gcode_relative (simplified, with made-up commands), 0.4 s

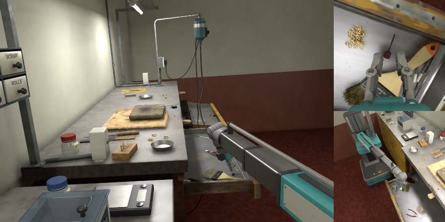R 866 138 30, -1 -34 -94, -92 -36 14, 19. Camera -307 380 605, 97 3 -24, 2 -100 -6

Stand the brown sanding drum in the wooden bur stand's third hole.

G91 G1 X0.3 Y-0.4 Z0.1 A4.2 B-13.4 C-39.0 S18.6
